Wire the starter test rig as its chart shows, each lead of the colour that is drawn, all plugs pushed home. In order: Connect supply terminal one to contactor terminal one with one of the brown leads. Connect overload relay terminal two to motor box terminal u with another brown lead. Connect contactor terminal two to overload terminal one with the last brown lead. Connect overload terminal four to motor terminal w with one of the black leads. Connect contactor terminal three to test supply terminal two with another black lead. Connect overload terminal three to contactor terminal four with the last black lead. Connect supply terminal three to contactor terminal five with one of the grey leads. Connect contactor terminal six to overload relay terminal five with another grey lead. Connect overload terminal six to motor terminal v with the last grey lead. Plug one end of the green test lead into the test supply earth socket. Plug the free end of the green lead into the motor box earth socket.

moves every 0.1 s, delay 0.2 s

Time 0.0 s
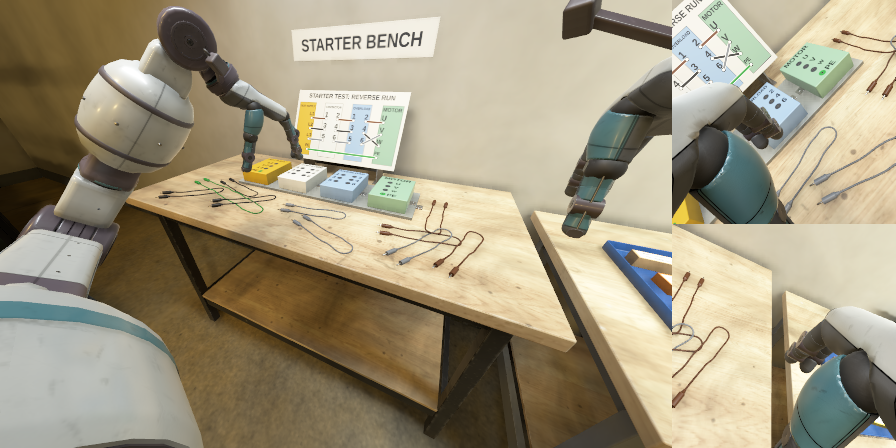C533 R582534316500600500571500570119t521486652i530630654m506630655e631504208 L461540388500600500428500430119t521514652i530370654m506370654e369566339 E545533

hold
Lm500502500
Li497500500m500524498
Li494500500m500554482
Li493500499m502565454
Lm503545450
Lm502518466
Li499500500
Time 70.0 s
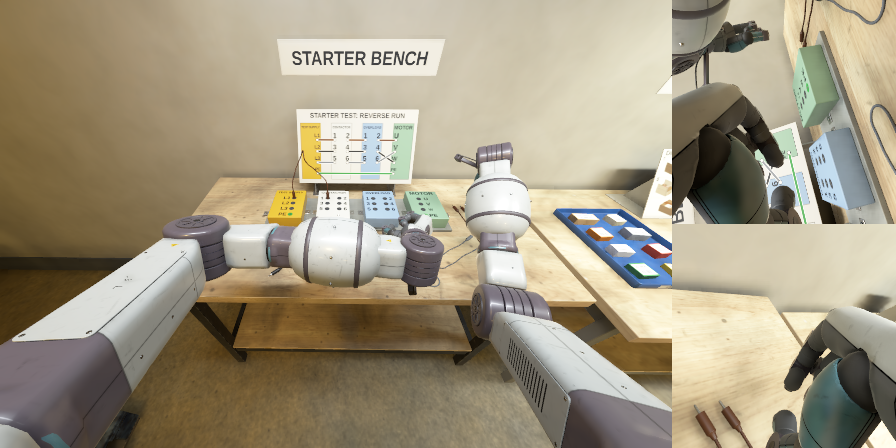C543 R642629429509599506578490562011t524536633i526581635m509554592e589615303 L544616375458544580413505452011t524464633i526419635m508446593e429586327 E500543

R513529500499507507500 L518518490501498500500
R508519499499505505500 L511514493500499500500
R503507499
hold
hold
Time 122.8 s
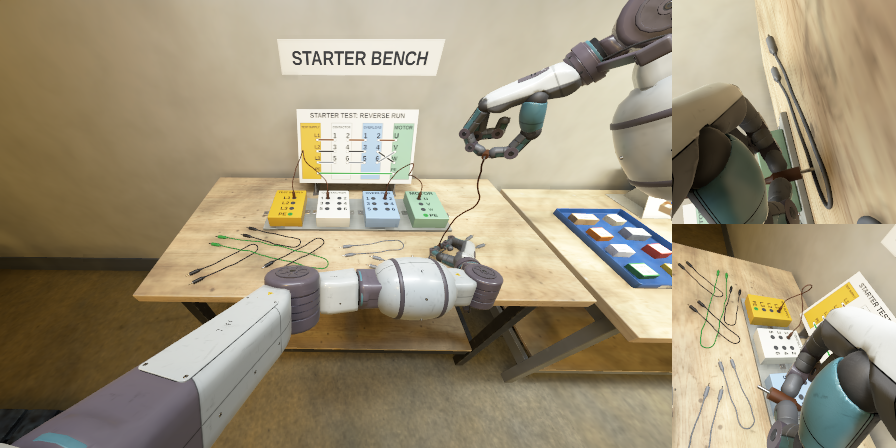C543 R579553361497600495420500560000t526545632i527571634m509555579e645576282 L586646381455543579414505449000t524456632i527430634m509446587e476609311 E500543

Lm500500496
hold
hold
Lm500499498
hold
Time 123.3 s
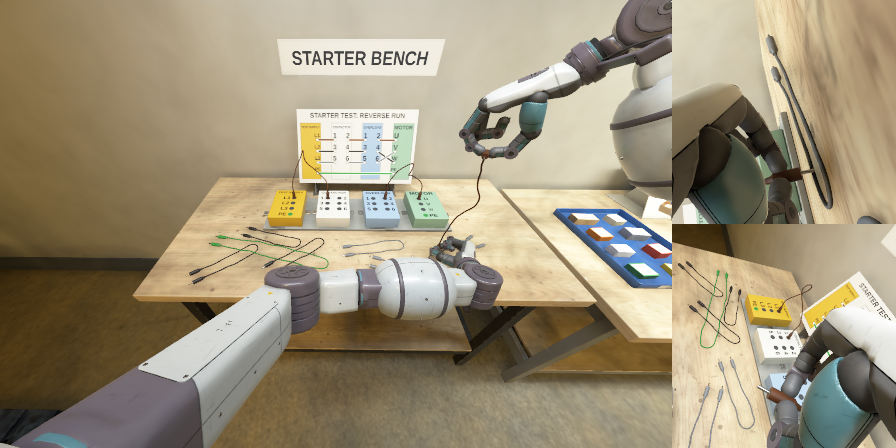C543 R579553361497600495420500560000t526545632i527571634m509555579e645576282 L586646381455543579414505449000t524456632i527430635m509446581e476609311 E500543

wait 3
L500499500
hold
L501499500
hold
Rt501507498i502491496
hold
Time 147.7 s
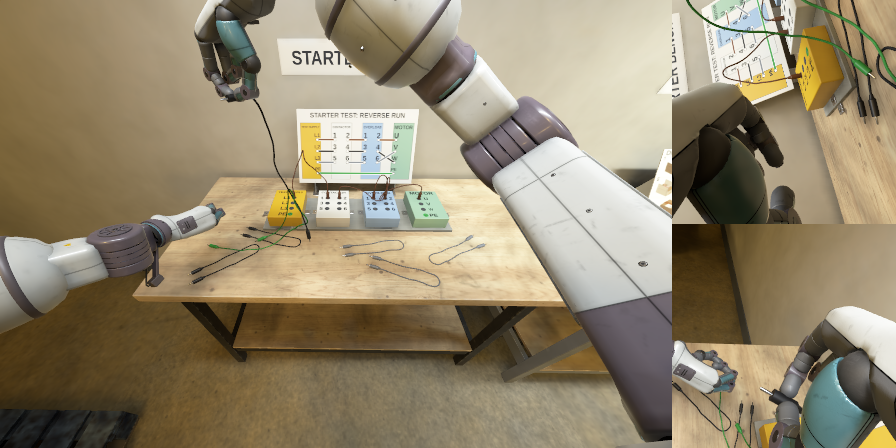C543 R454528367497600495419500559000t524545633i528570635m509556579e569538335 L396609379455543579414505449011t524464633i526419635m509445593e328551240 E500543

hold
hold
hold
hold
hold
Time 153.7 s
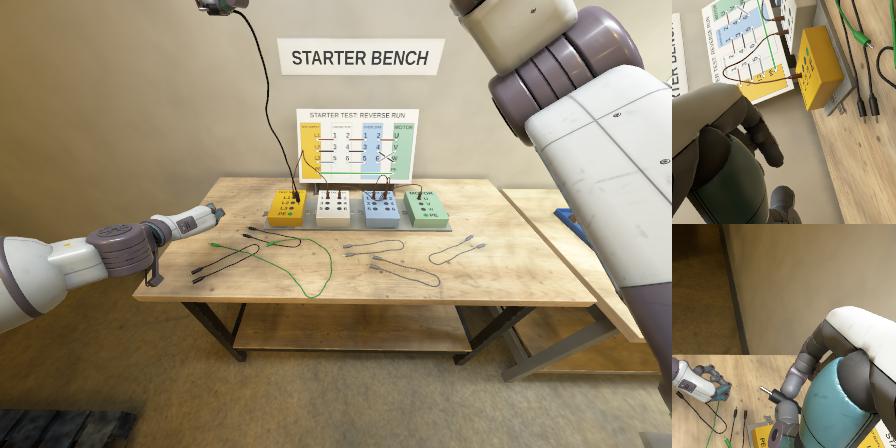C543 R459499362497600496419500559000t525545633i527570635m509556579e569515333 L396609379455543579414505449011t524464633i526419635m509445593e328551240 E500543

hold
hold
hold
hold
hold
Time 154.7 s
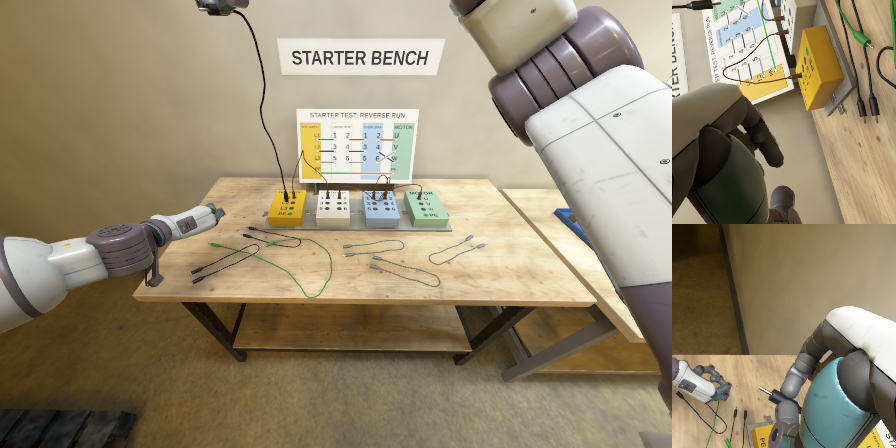C543 R459499362497600496419500559000t525545633i527570635m509556579e569515333 L396609379455543579414505449011t524464633i526419635m509445593e328551240 E500543

hold
hold
hold
hold
hold
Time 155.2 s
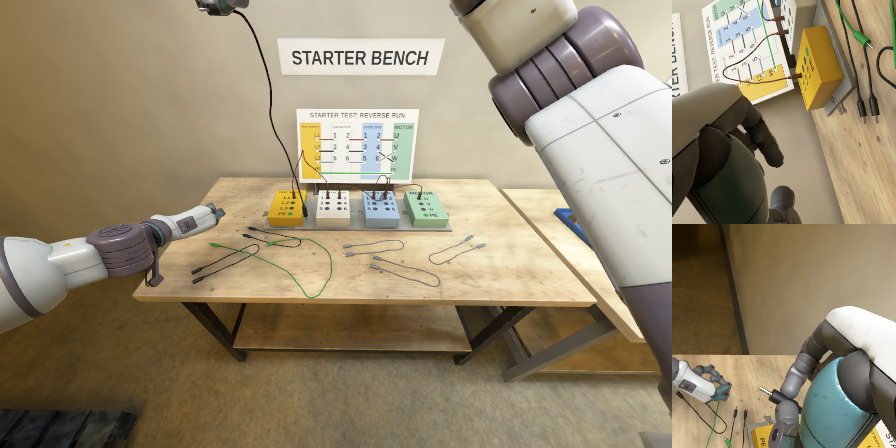C543 R459499362497600496419500559000t525545633i527570635m509556579e569515333 L396609379455543579414505449011t524464633i526419635m509445593e328551240 E500543

hold
hold
hold
hold
hold
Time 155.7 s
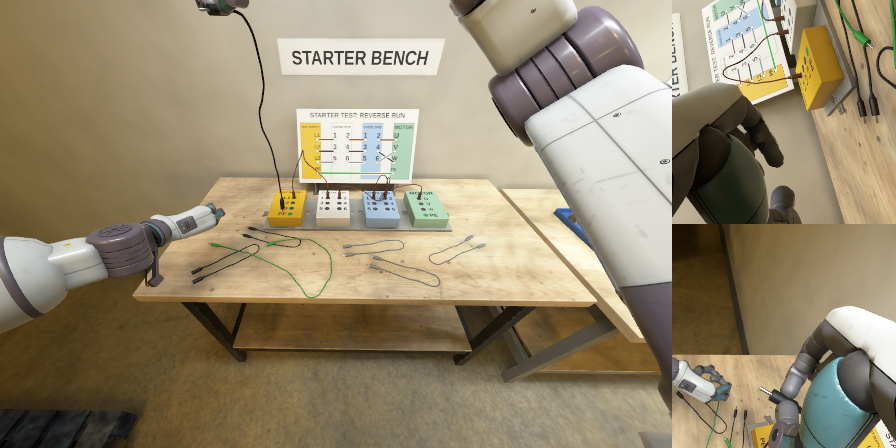C543 R459499362497600496419500559000t524545633i527570635m509556579e569515333 L396609379455543579414505449011t524464633i526419635m509445593e328551240 E500543

hold
hold
hold
hold
hold
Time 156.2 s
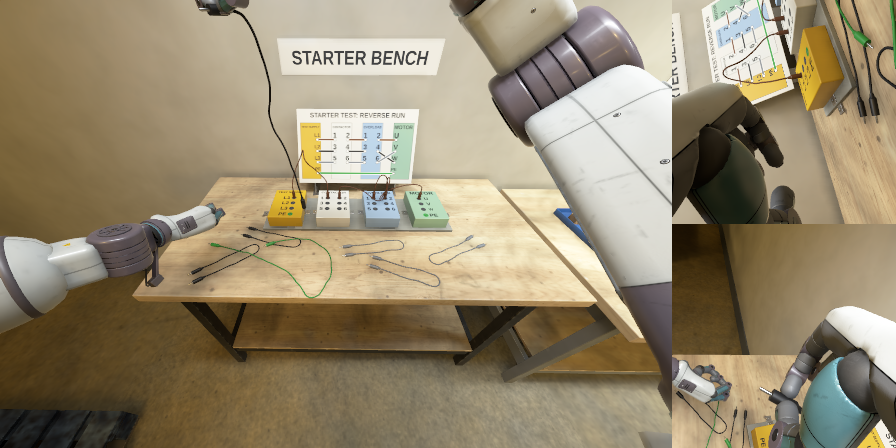C543 R459499362497600496419500559000t524545633i527570635m509556579e569515333 L396609379455543579414505449011t524464633i526419635m509445593e328551240 E500543

hold
hold
hold
hold
R501516503
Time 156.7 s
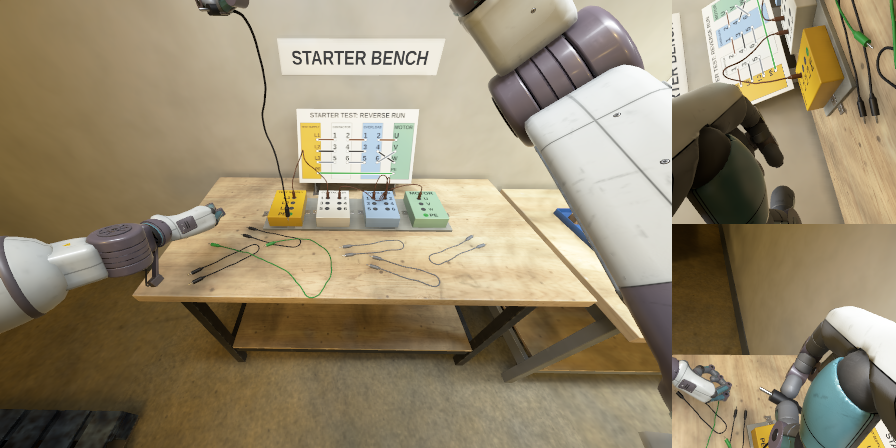C543 R459499362497600496419500559000t524545633i527570635m509556579e569515333 L396609379455543579414505449011t524464633i526419635m509445593e328551240 E500543

R502533505t502510495 L503501500
R504548508i502490494e515533503 L515505498
R505550509t502509496e517532501 L531508496
R505548509 L543510493
R504543507499500501500 L550510491e510517530
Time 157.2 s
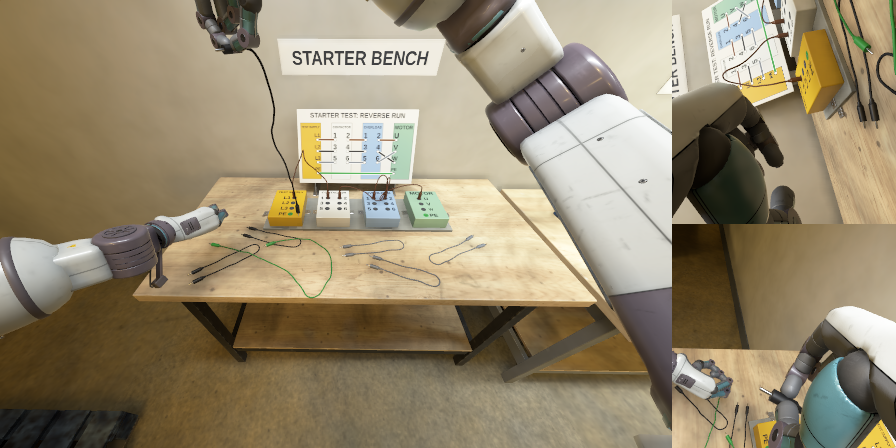C543 R460513364497600496419500559000t524545633i527570635m509556579e573523334 L399610379456543579414505449011t524464633i526419635m509445593e328552241 E500543

R503538506 L552510490e512519533
R503536506 L552508491e514521535
R502534506 L553509491e517524536
R502534506t502508496 L553509491e520525537
R502529505 L553508491e523526538
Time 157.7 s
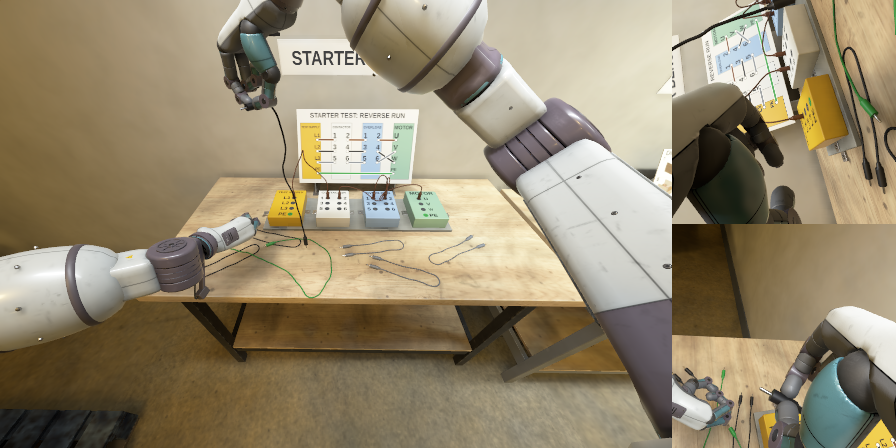C543 R462533368496600495419500559000t524545633i527570635m509556579e579538333 L424615374455543579414504449011t524464633i526419635m509445593e333561256 E500543

R502526503 L553508491e525527538
R501519501 L553509491e529529538
R500513500 L552509491501500500500e531529537
R500510500 L547513491e531528533
R500510500 L542515493e530527527
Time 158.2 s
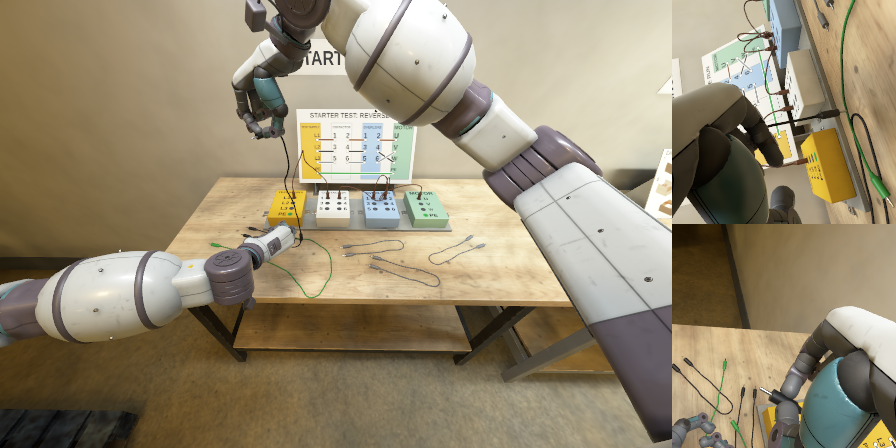C543 R462547370496600495419500559000t525545633i527570635m509556579e582547332 L451620370455543579414504449011t524464633i526419635m509445593e345574275 E500543

R500509501 L535516495e528524521
R500509500 L531517495e525523517
R501511500 L527519494e523521514
R500511500 L524517495e520519511
R500507500 L515510497e513511506
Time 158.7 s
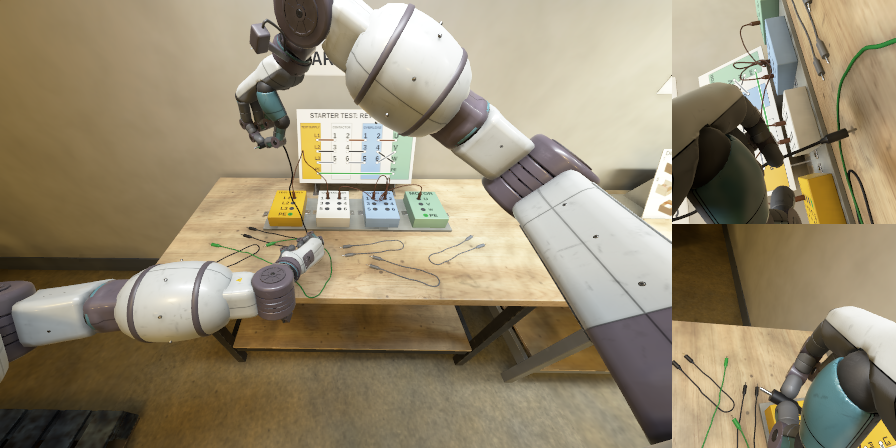C543 R462551370496600495419500559000t525545633i527570635m509556579e583550332 L469627367455542579414504449011t524464633i526419635m509445593e360588288 E500543

Le505505502
hold
hold
hold
hold
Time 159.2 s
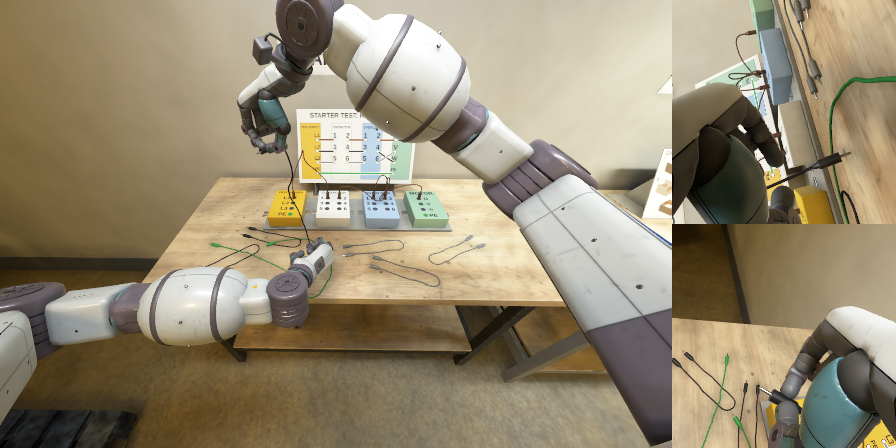C543 R463554370496600495419500559000t525545633i527570635m509556579e584552332 L475631365455542579414504449011t524464633i526419635m509445593e366593291 E500543

hold
L501500501
hold
hold
R501500500
hold
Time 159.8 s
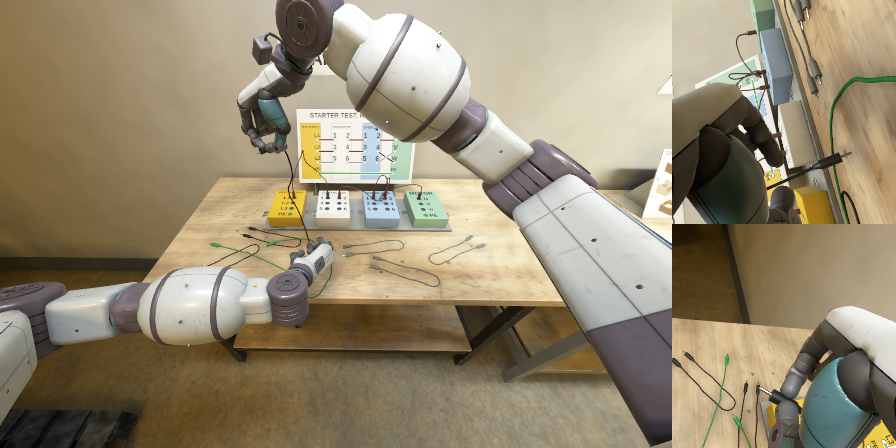C543 R462554370496600495419500559000t525545633i527570635m509556579e584552332 L475631365455542579414504449011t524464633i526419635m509445593e366593291 E500543

hold
R504499493 L505510499
R508500487 L510521499
R511500484 L512528500500500499500e513515502
R512500484 L510527504
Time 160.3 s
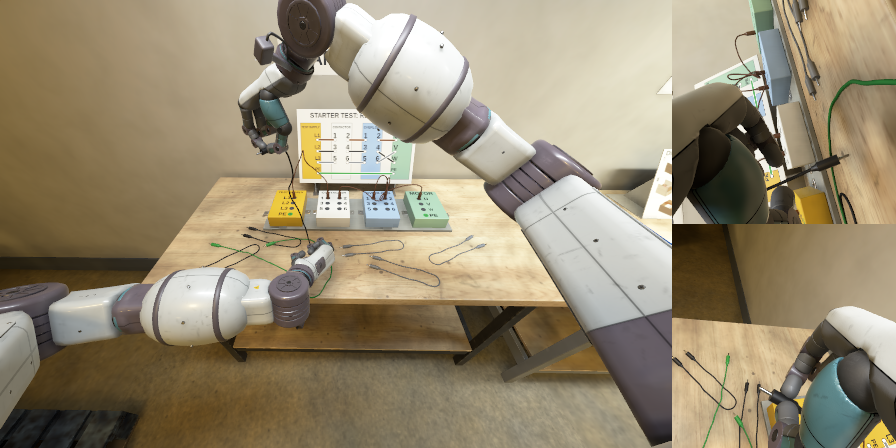C543 R464554368496600495419500559000t525545633i527570635m509556579e585552331 L477634365455542579414504449011t524464633i526419635m509445593e367593291 E500543

R512499484 L502523510
R510500484 L496518513
R506499490 L495508510
R502500496
L500500500
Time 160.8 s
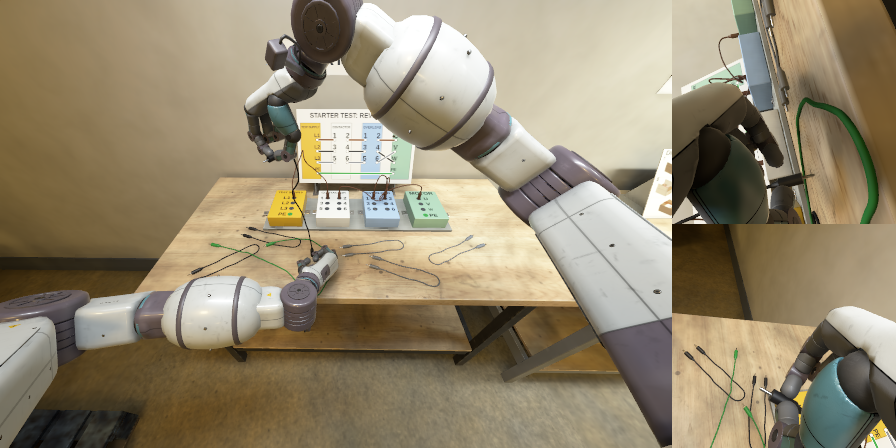C543 R468554361496600495419499559000t525545633i527570635m509556579e591554329 L478645369455542579414505449011t524464633i526419635m509445593e370599291 E500543

hold
hold
L500500508499500501500
L499501516t500499500i500501500
L498500519t501496500i501505500
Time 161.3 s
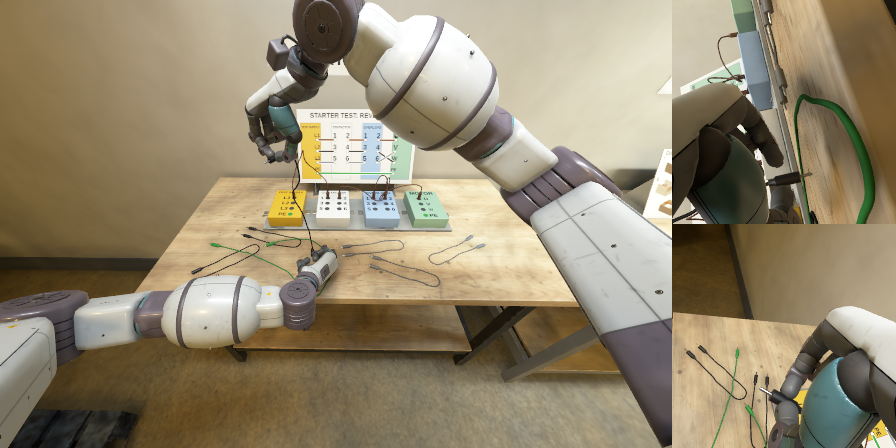C543 R469554360496600495419500559000t525545633i527570635m509556579e592554329 L478646370456542579414505449011t524464633i526419635m509445593e370599291 E500543

L497501514t501498500i501502500m500500499e499494504
L497500507t500501500i500501500m500501500
L498500502t500498500i500501500
Lt500499499i500503499m500500499
Lt500500501i500501500m500499500
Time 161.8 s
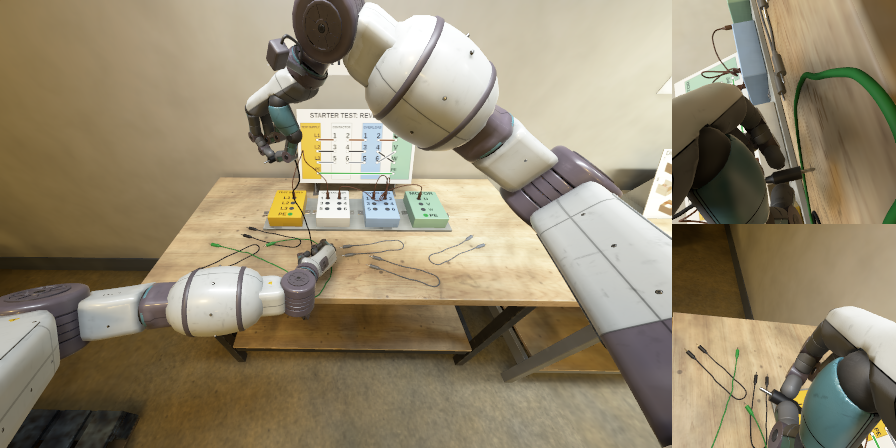C543 R469554360496600495419500559000t525545633i527570635m509556579e591554329 L477646376455543579414504449008t524462633i526422635m509446593e371597293 E500543

Lt500498501i500503501
Lt500496501i500504501m500500501
Lt500495500i501505500
Lt500496500i501505500
Lt500501499i500501499
Lt500497498i500504498m500500498
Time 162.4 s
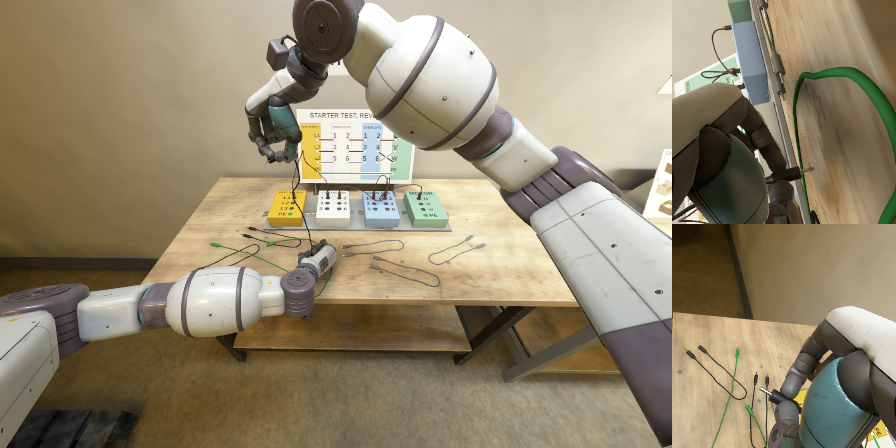C543 R469554360496600495419500559000t525545633i527570635m509556579e591554329 L477646376455543579414504449001t524458634i527427636m509445593e371597293 E500543

Lt501493496i501507496m500501496
Lt501491496i502508496
Lm500500496
Lt501491496i501508496m500500496
Lm500500496
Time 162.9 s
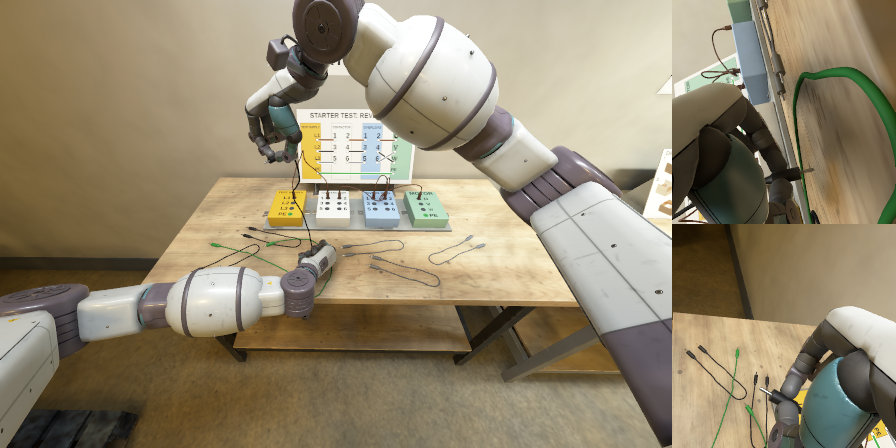C543 R469554360496600495419500559000t525545633i527570635m509556579e591554329 L477646376455543579414504449000t524457632i527430635m509446590e371597293 E500543

Li501509496m500500496
Lm500500496
hold
Lm500500496
L500499500
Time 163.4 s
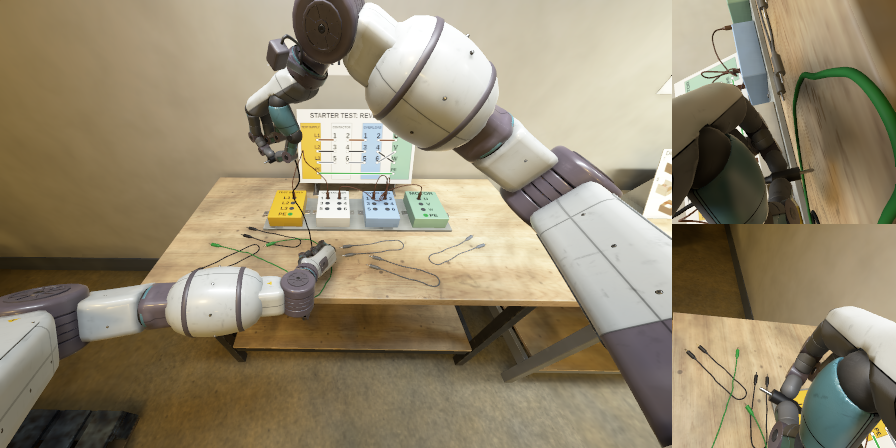C543 R469554360496600495419500559000t525545633i527570635m509556579e591554329 L477646376455543579414504449000t524456632i527430635m509446584e371597293 E500543

hold
Lm500498499
hold
hold
R516503508503499499500t502510496i502488493 L501495501t502489496i502510495
R533507516507497498500 L503490502t502488495i502511494
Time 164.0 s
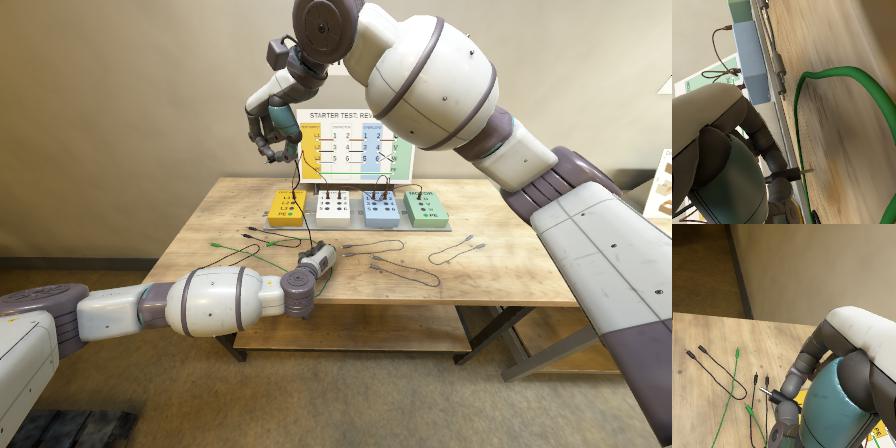C543 R469554360496600495419500559000t525545633i527570635m509556579e591554329 L477646376455543579414504449000t524457632i527430635m509444579e371597293 E500543

R548510522509496497500i502488492 L506487503
R553511523510496497500e542506480 L509487505
R554511524511496497500e544505477 L513486509
R552511525511495497500 L518485513501500500500
R552512525511495496500 L522485515e520498519
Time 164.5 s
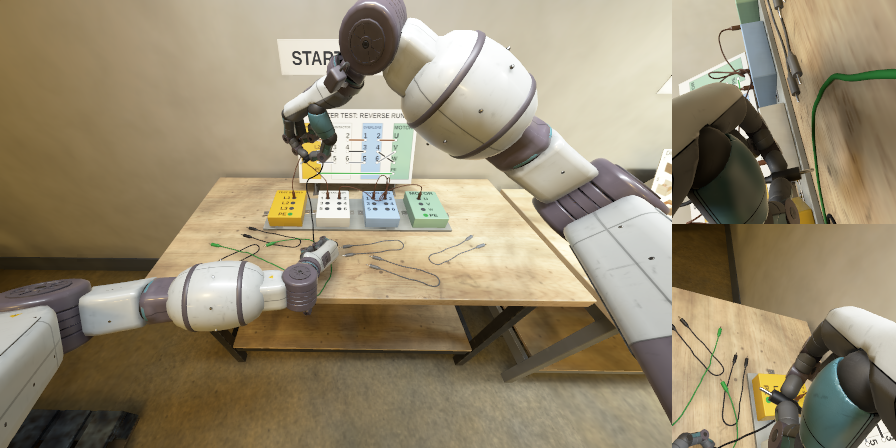C543 R486558368500600506416497555000t525545633i527570635m509556579e605556323 L479641377455543579414504449000t524456633i527430635m509444579e372596295 E500543

R553513525511496496500 L524487516e522498520
R553512525511496496500 L526487518e524498520
R553512524511495497500 L527487518501500500500e525499519
R553512524511495497500 L527488518e526499518
R552513524511495497500 L527490518e527500518
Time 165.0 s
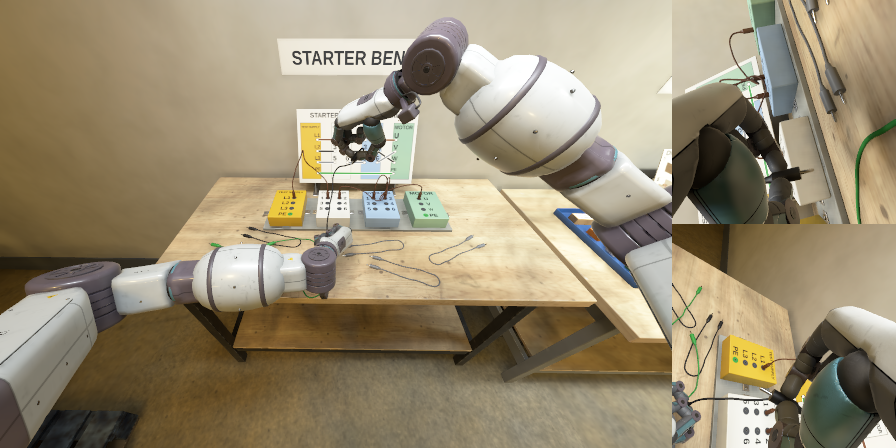C543 R513563381505597526412492546000t525545633i527570635m509556579e624560310 L490634385455542579414504449000t524456633i527430635m509444579e382595303 E500543

R550514525511496496500 L528492519e528500517
R548518524511496496500 L528493519e528499516
R541518521510496497500 L528491520501500500500e529498516
R535519517508497498500 L528492519e528498515
R530520516507497498500 L528493518e528498514
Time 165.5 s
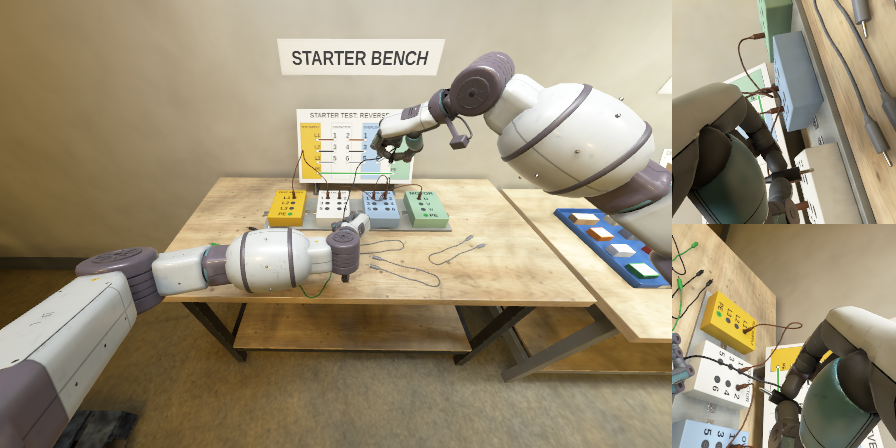C543 R539570394508589544408490537000t525545633i527570635m509556579e639564295 L504629394455541579414505449000t524456633i527430635m509444579e395595312 E500543

R528519516508497498500 L528491519501500499500e528497513
R527522515508497498500 L528492519e529496512
R526524514507497498500 L528493518
R527523515507497498500 L528491519
R527524515507497498500 L528492519
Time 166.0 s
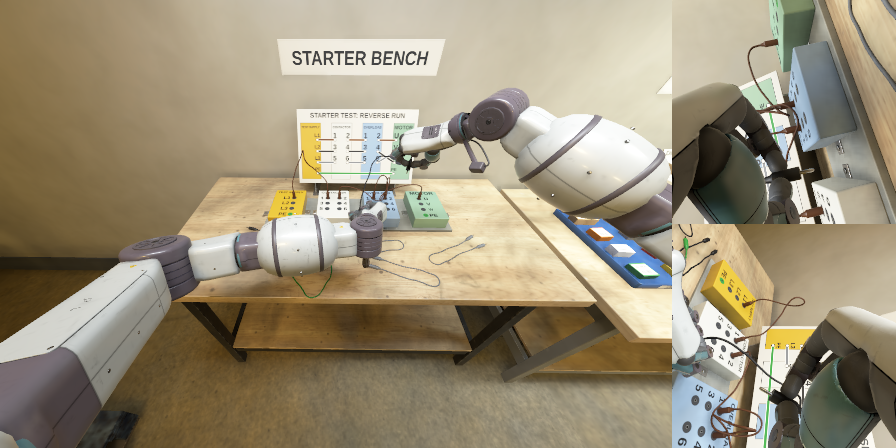C543 R556581403508582557405489529000t525545633i527570635m509556579e646568285 L520625405455541579415506448000t524456633i527430635m509444579e411593320 E500543

R527524515507497497500 L528492519501500500500
R527523515507497497500 L528492519e529493510
R526523515508497498500 L528492519e529492510
R527524516508498498500 L527492519e529492508
R528524516507498498500 L526494518e528494506
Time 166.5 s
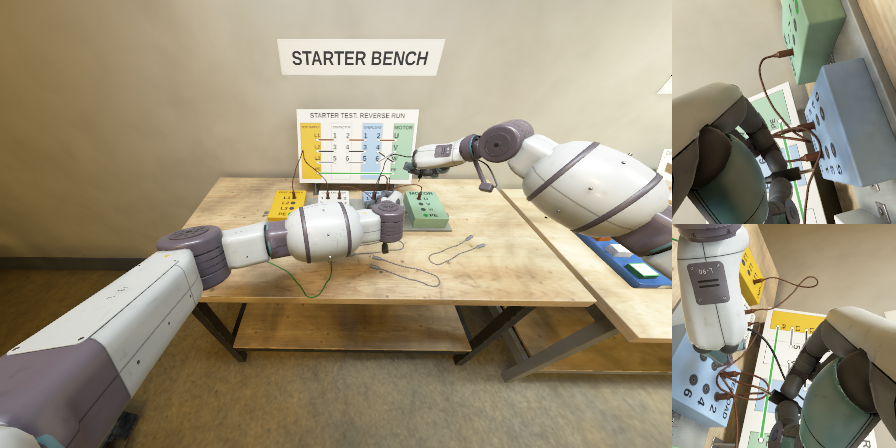C543 R570593411508574567403490522000t525545633i527570635m509556579e649572278 L534620415455540580415506448000t524456633i527430635m509444579e426591324 E500543

R527523515507497498500 L524495519501501500500e527494505
R527524515507497498500 L519500519e524496503
R527524515508497498500 L515502520e521497502
R527523516508497498500 L511505519501500499500e517498501
R527524515507497498500 L507508517
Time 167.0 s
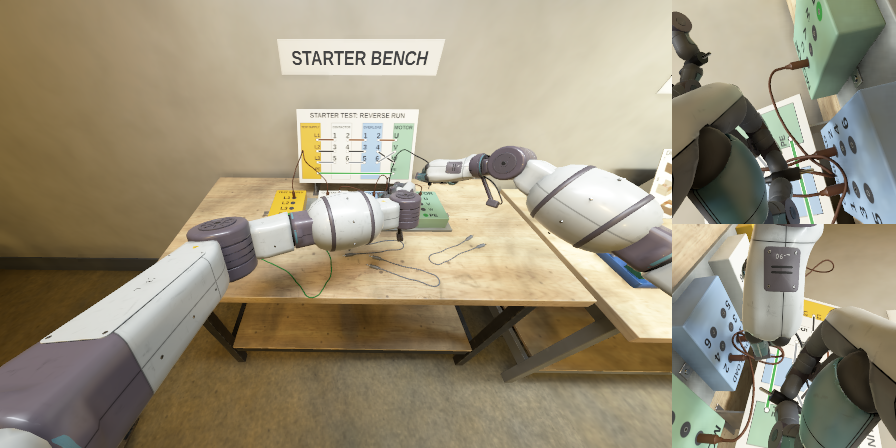C543 R584604419507565576402491516000t525545633i527570635m509556579e650577274 L546618425455539580415506448000t524456633i527430635m509444579e441588328 E500543

R526523515507498497500 L504509516
R523520514507498497500 L502508515
R514514508 L501506509
R506505503
hold
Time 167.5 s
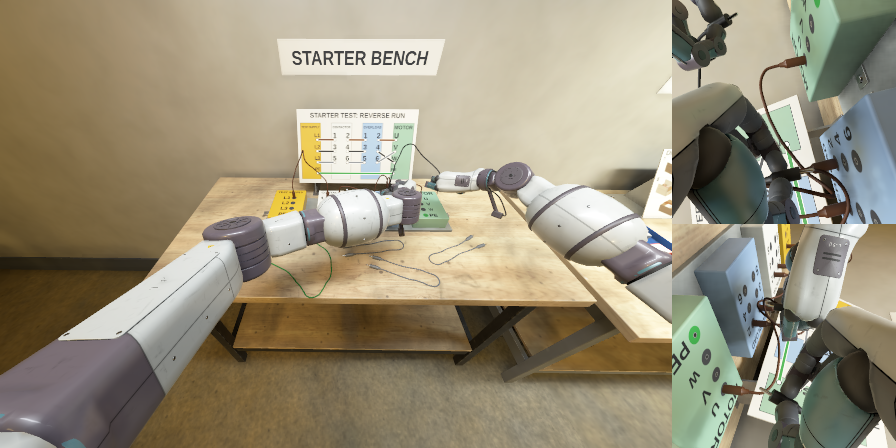C543 R596615427505555583401493510000t525545633i527570635m509556579e647585273 L549622433455539580415507448000t524456633i527430635m509444579e448588328 E500543

L499500499
L500501500
hold
hold
hold
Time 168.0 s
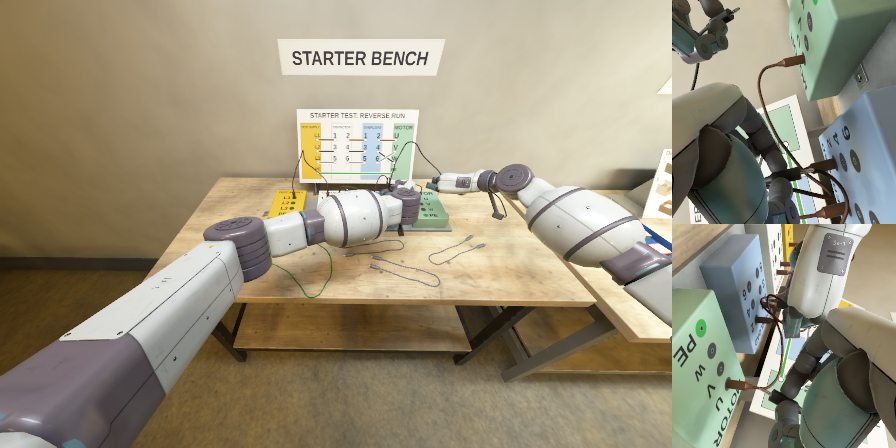C543 R597615427505555584401494510000t525545633i527570635m509556579e647586273 L549622434455539580415507448000t524456633i527430635m509444579e449588328 E500543

L499505500503499500500
L500510500507499500500
L500515500508499501500
L501514501508499501500
L501510501
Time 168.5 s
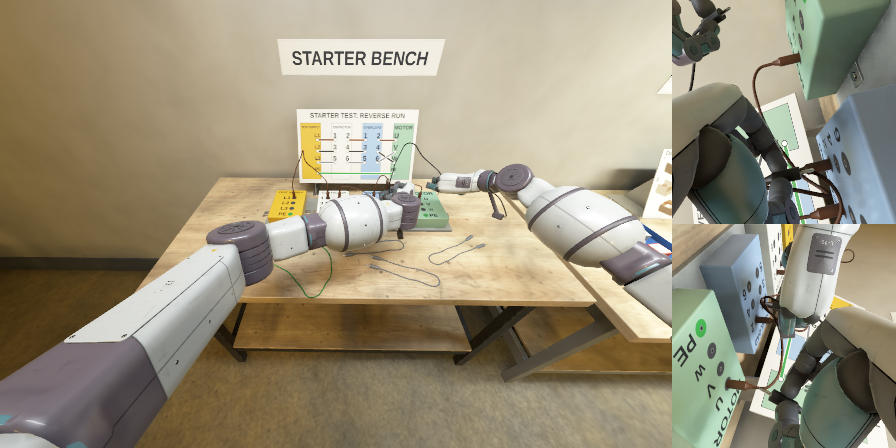C543 R597615427505555584401494511000t525545633i527570635m509556579e647586273 L549625434454535582415510448000t524456633i527430635m509444579e450590327 E500543

L501510499503500500500
L500508498501500500500
L500510498
L500506499
L500503500
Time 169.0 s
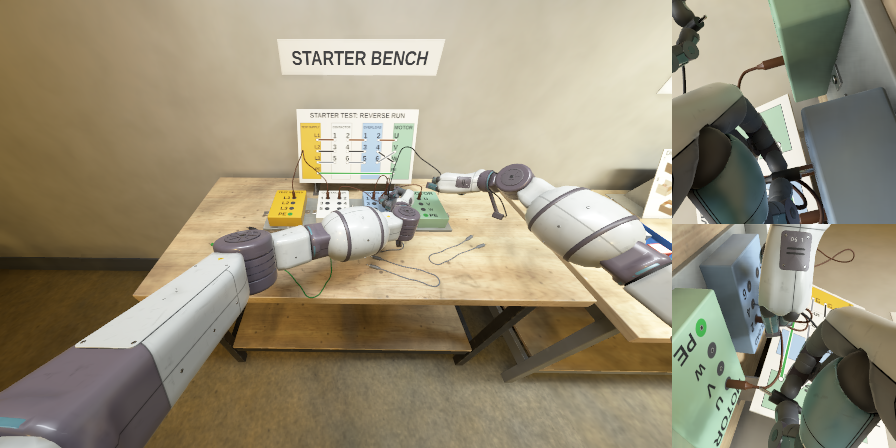C543 R597615427505555584401494510000t525545633i527570635m509556579e647586273 L549630434453529583416513448000t524456633i527430635m509444579e452594325 E500543

hold
hold
hold
hold
L499503500
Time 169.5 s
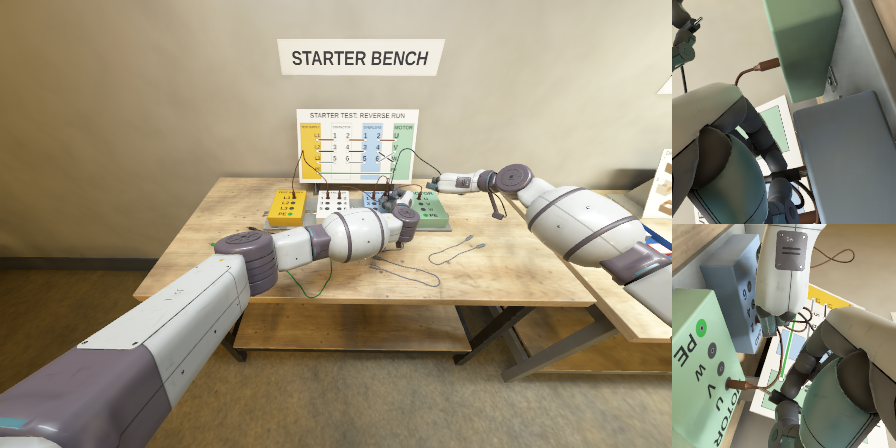C543 R597615427505555584401494510000t525545633i527570635m509556579e647586273 L549631434453529583416513448000t524456632i527430635m509444579e452595324 E500543

L499506499501500499500t503482491i504517490
L499508499t504477488i505522487e500502499
L499509499t504477487i505522486e501501499
L499510500500499499500e502503498
L499513500500499499500e502506497
L499514500
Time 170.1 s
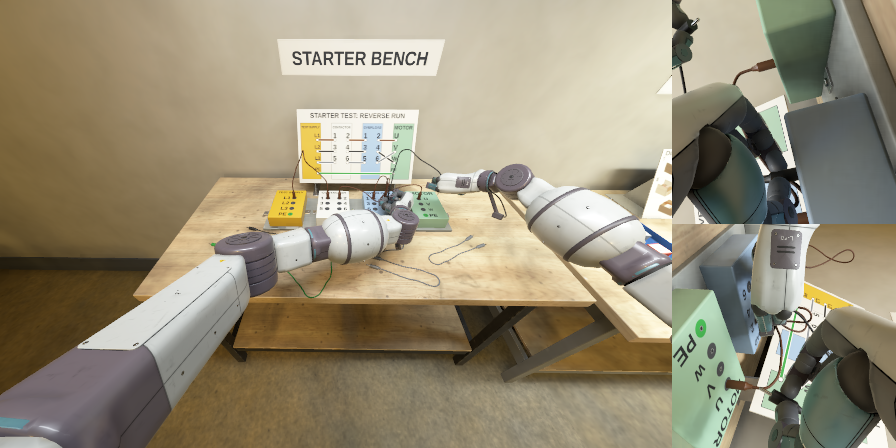C543 R597615427505555584401494510000t525545633i527570635m509556579e647586273 L549632434453529584416515448000t523455632i527430635m509444579e452596324 E500543

L499514500500500500500
L499514500
hold
hold
hold
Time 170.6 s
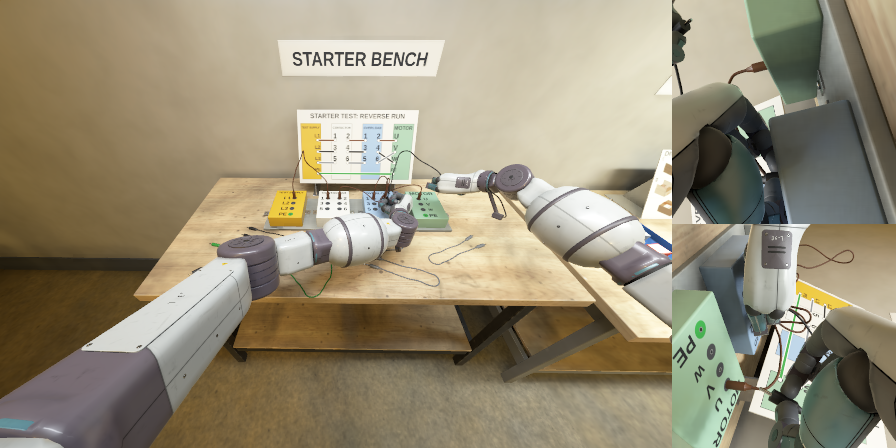C543 R597615427505555584401494510000t525545633i527570635m509556579e647586274 L549635434453529583417517448000t519454631i527430635m509444579e453597324 E500543

hold
L500506501500500501500t508482491i504520488
L500503501t506487494i503515492
L500501501t502495498i501505498
L500500501t500500499i499500500
hold
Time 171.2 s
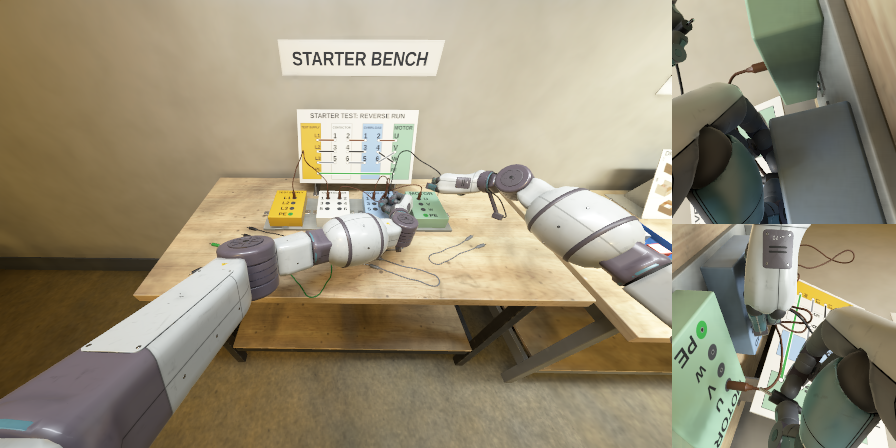C543 R597615427505555584401494510000t525545633i527570635m509556579e647586273 L549635433454530583416517448000t518454632i528430635m509444579e453597323 E500543

Lt500500499i500499499
L500499500
L501498499t501502500i500497500
L502495497t502507501i499492500m500501504
L503492494t505510501i499491500m500500507
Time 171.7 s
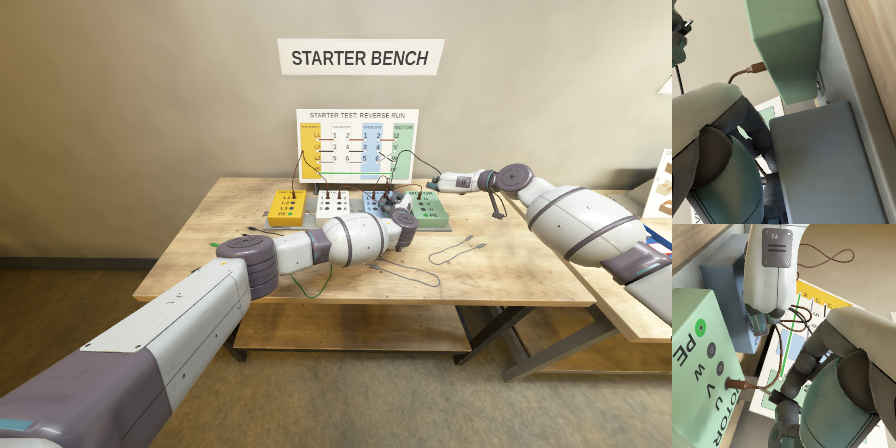C543 R597615427505555584401493510000t525545633i527570635m509556579e647586273 L549635433453529583416516448000t518456632i527428635m509444579e452597323 E500543

L506483488t504506501i499495500m500500507
L508476482499501500500t503501501m500500507e493492505
R497503498502505500500e505494496 L504473479497505500500m500501506e479488507
R494504496503510499500 L496478480494510500500t501499500m500501505e465486507
R492505495504512498500 L489485484493511500500t501500500
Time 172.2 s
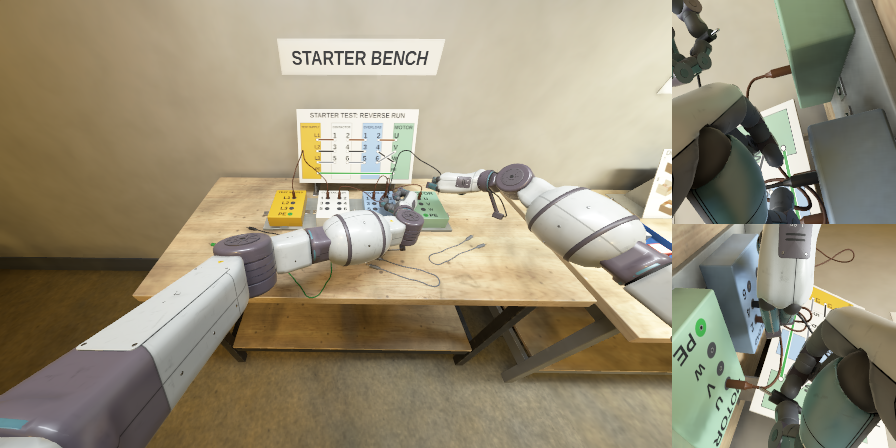C543 R597615427505555584401494510000t525545633i527570635m509556579e647586273 L550629430453529584416516448013t523465633i526419635m509444586e451595324 E500543

R490502496504511499500 L488491488493511500500
R491505496504511499500e499509494 L489496491494510500500
R492504497505511499500e492526493 L490495493494511500500
R491505496505512499500e484542491 L489494492494511500500
R492505496505513499500e476553491 L487494491493512500500
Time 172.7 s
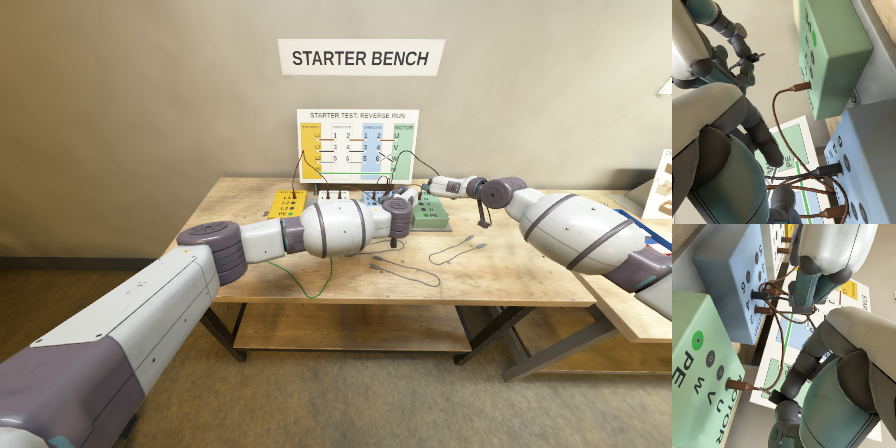C543 R595616426520550584404494526000t525545633i527570635m509556579e650583270 L549621421467537587409511461011t524464633i526419635m509446592e434589327 E500543

R492504497505514498500e467560491 L485492489492514500500
R493507497505515498500e460561492 L483492488491515500500
R495514501505513498500e463550495 L484491489491515500500
R498519506503509499500e471534499 L487493491492513500500
R500516506 L493497495495508500500
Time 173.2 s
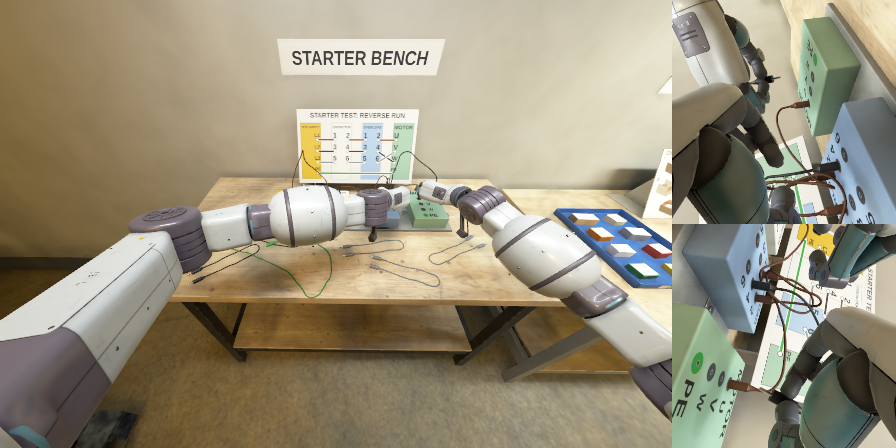C543 R591618424538543582411493545000t525545633i527570635m509556579e637608266 L543618416486547587402508480011t524464633i526419635m509446592e416579327 E500543

R500508503
hold
L500500500499500500500
L499500500
hold
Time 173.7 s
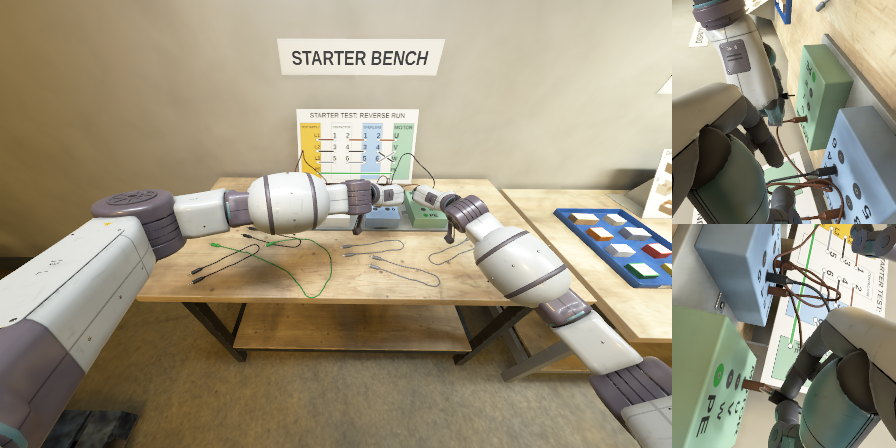C543 R590624425547539579416492553000t525545633i527570635m509556579e630616266 L540615413499554584400507494011t524464633i526419635m509446592e409571328 E500543

hold
hold
hold
hold
hold
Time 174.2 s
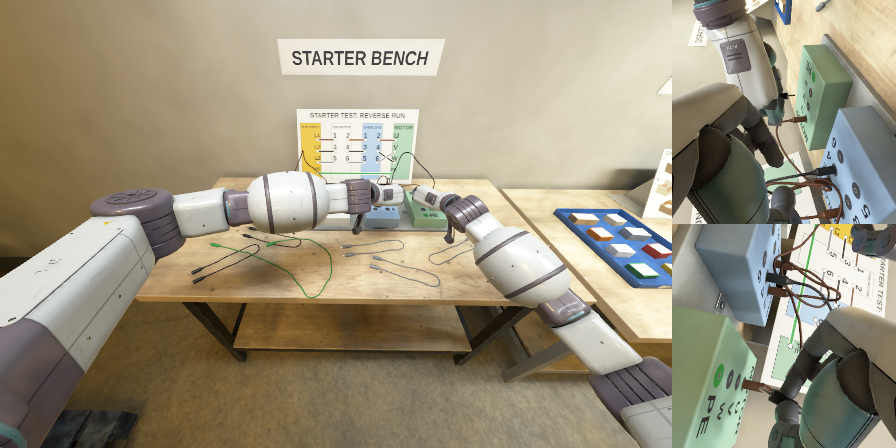C543 R590624425547539579416492553000t525545633i527570635m509556579e630616266 L539615413499554584400507494011t524464633i526419635m509446592e409570328 E500543

hold
R499505499503500496500
R498510498506500493500
R497515496507499491500
R497512497507499492500
R498511498504500495500
R499509499
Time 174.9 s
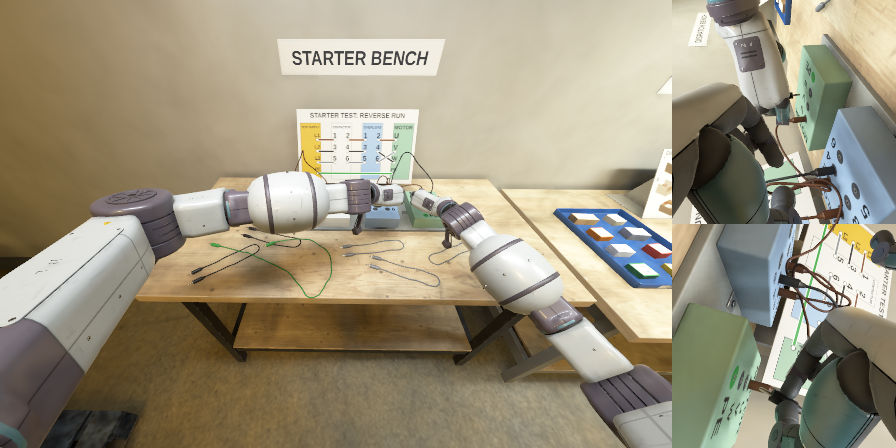C543 R589626425549531582415495553000t525545633i527570635m509556579e627621263 L539616413499554584400507494011t524464633i526419635m509446592e409571328 E500543

R500507500
R500508500
R499506499
R497504497
R496504496
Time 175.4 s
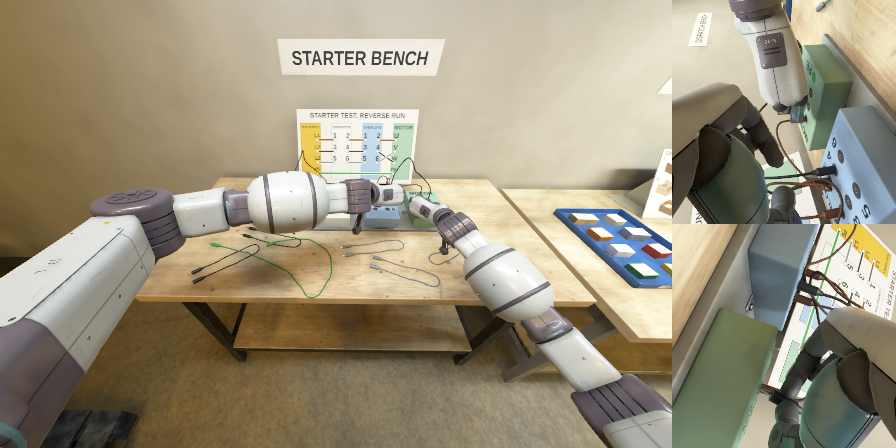C543 R589631424550526583415497552000t524545633i527570635m509556579e624625261 L539615413499554584400507494011t524464633i526419635m509446592e409570328 E500543

R496505496
hold
Rt502508497
Rt502509497
Rt502506498i502491494m500500499
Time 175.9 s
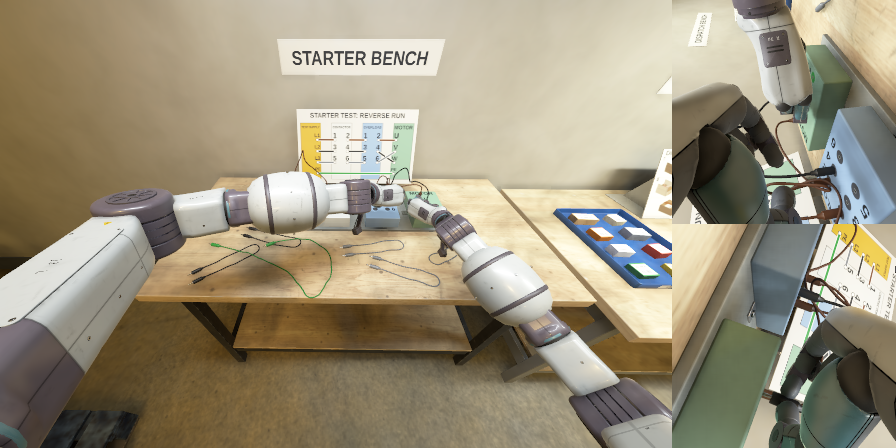C543 R587632423550526583415497552000t524545633i527570635m509556579e623626260 L539616413499554584400507494011t524464633i526419635m509446592e409571328 E500543

Rt501503499i501494496
Rt501504499i501493496
R500502500501500501500t502509496i502490493m500499502
R501505500502501502500t502515493i503485490
R501507499502501503500t503519491i504482488m500500501
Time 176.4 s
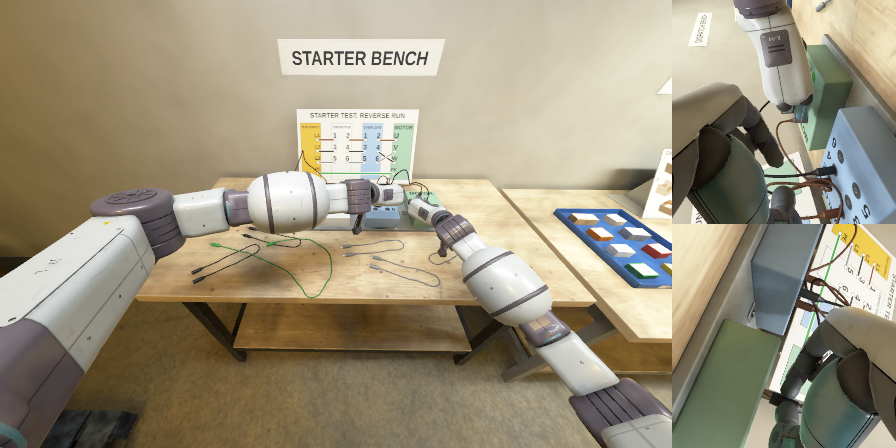C543 R587632423550526583415497552000t524544633i527570635m509556578e623626260 L539615413499554584400507494011t524464633i526419635m509446592e409570328 E500543

R501508500502502504500t504520490i504480486
R501511500503502505500t504521489i503477484m500501499
R501513500503502505500
R501515500502501504500t506521489
R502515501
